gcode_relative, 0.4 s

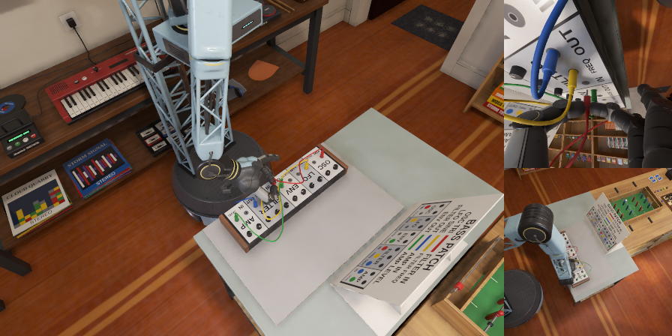R 589 -194 900, 40 56 -72, -79 61 3, 5, tips 0 -16 157, 30 95 177, 0 12 160, -30 95 176. Base. Camera 941 -616 1787, -42 39 -82, 74 67 -6

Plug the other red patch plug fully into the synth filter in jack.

G91 G1 X0.4 Y-3.7 Z-6.8 A-0.1 B0.7 C0.0 S0.0
